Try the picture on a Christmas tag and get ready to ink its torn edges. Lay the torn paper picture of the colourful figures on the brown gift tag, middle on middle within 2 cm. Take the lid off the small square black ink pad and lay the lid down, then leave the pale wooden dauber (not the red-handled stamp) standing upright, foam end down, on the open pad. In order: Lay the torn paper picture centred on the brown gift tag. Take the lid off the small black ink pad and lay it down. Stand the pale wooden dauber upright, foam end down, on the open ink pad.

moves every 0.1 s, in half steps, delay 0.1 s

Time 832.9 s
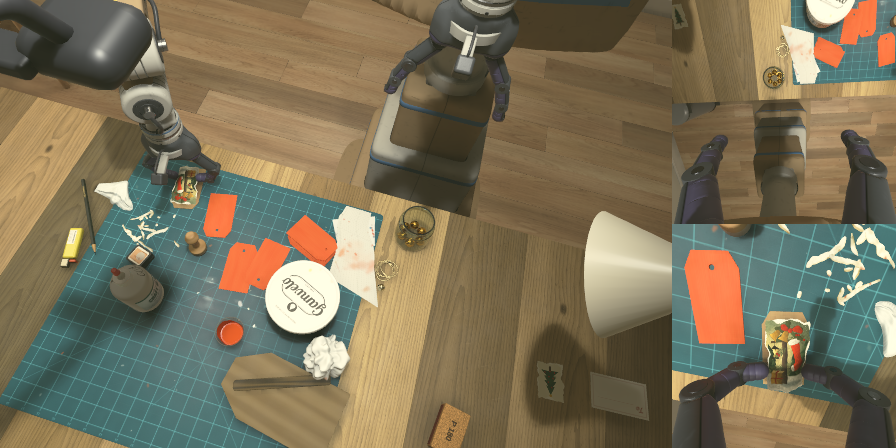C564 R439678352499600500400499507032t500476629i500525630e436569392 L542610347500600500404500528126t500575646i500426647e594531335

hold
hold
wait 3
Rt500498501i500502500
Rt500494501i500504500
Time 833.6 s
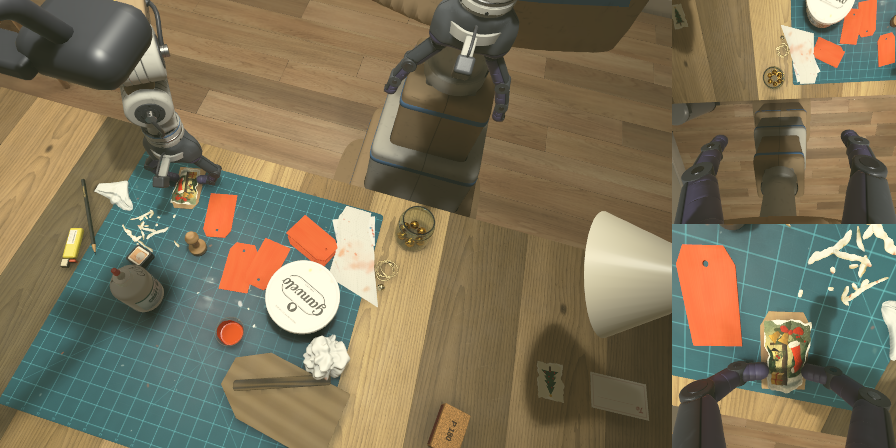C564 R439679353500600500400499507033t500476629i500525630e436570391 L542610347500600500404500528126t500575646i500426647e594531335

Rt500491501i500506500
Ri500505500
Rt500496500
R501494501
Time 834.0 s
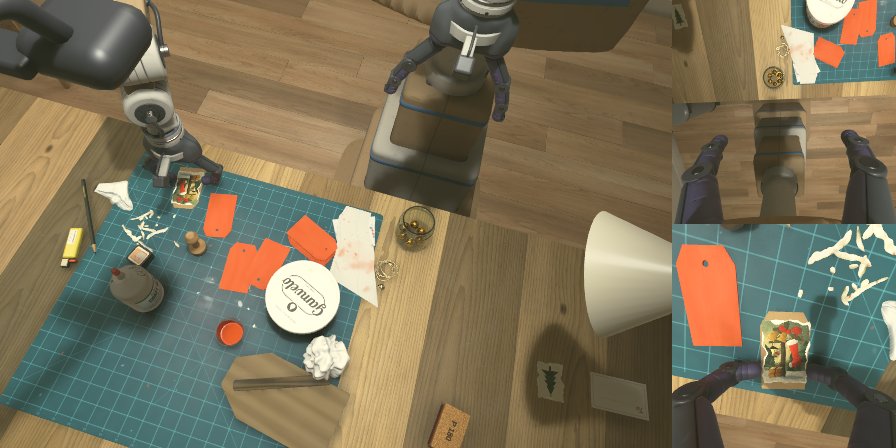C564 R439679353500600500400499507046t500468631i500531631e436570391 L542610347500600500404500528126t500575646i500426647e594531335

R501480501
R503464500
R504454502
R503448503
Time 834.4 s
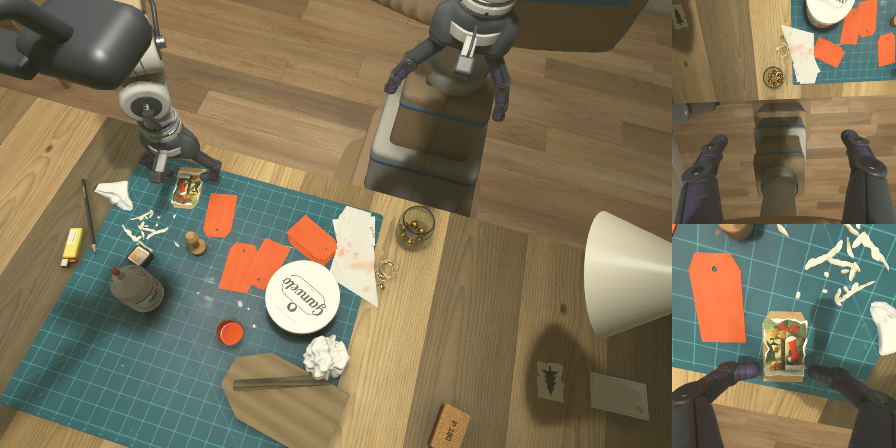C564 R438675352499600500400499507048t500467630i500532631e435568392 L542610347500600500404500528126t500575646i500426647e594531335

R503454503
R501466501
R503480500
R503490500
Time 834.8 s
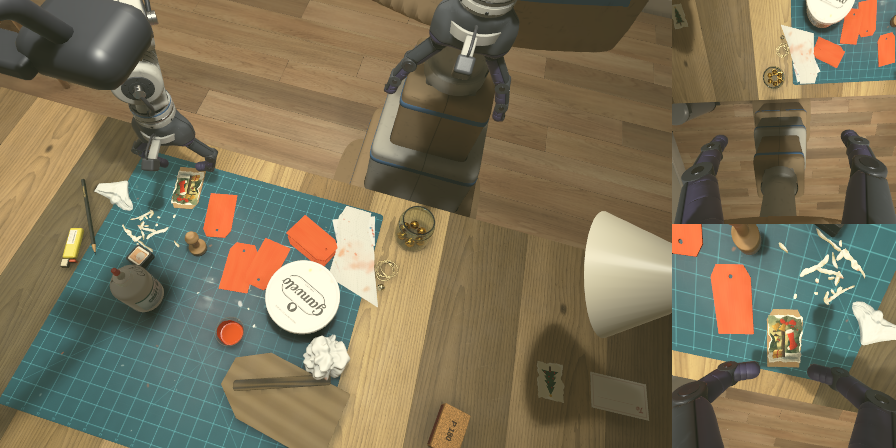C564 R438667353499600500400499507048t500467630i500532631e434563395 L542610347500600500404500528126t500575646i500426647e594531335

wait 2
Rt500499502i500502502
Rt500490510i500511510
Rt500478515i500526516
Rt500464513i500532514
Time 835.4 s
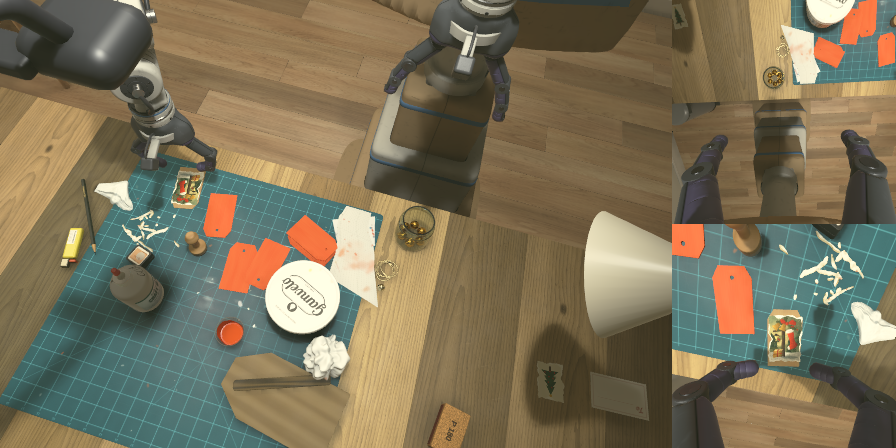C564 R439667353500600500400499507059t500462636i500538636e434563395 L542610347500600500404500528126t500575646i500426647e594531335

Rt500472507i500527507
Rt500481501i500519501
Rt500491499
hold
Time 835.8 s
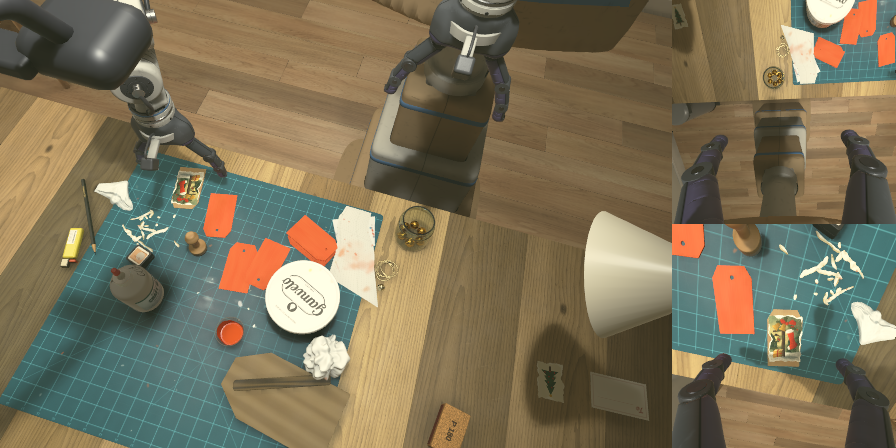C564 R439667353500600500400499507126t500429647i500571647e434563395 L542610347500600500404500528126t500575646i500426647e594531335

hold
hold
R501496501500520500500t500512500i500488500
R501494501500542500500t500513500
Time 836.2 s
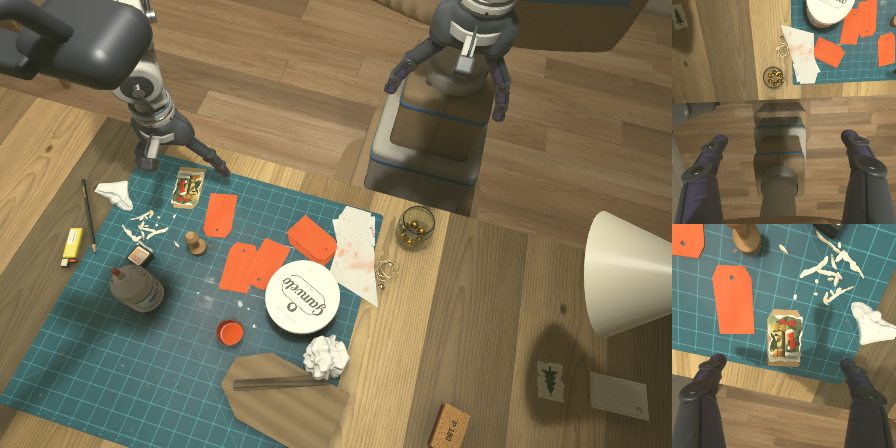C564 R439667353500600500400500509126t500425646i500574646e434563395 L542610347500600500404500528126t500575646i500426647e594531335

R500492500499560501500t500512500i500489500
R500492500499574501500t500508500i500489500
R500490500499590501500t500506500i500489500e500504503
R500488497496600501500t500505500i500489500e499502501
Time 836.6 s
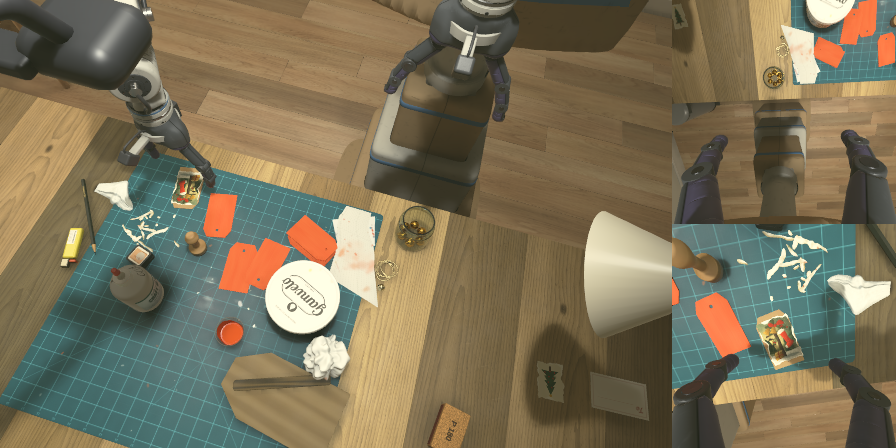C564 R438666352499600500416499554101t500441646i500558647e433564396 L542610347500600500404500528126t500575646i500426647e594531335

R499486496493604501500t500505500i500489500
R497486497490608501500t500506500i500489500
R499484496486608499500t500507500i500489500
R499482496482608501500t500508500i500488500
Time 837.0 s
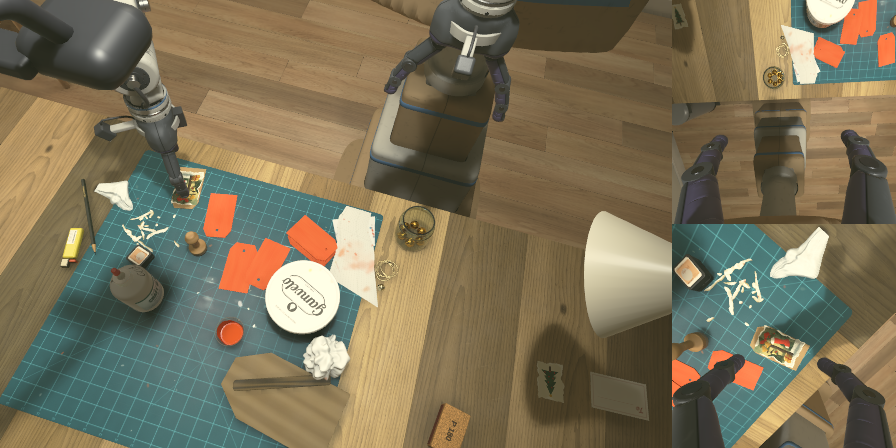C564 R437664351497600495476504597081t500447646i500545647e432565399 L542610347500600500404500528126t500575646i500426647e594531335

R497484494479608498500t500508500i500488500
R498484491475608496500t500508500i500489500
R496484490471606492500t500508500i500495500
R496484490468604489500t500508500i500496500e492504532
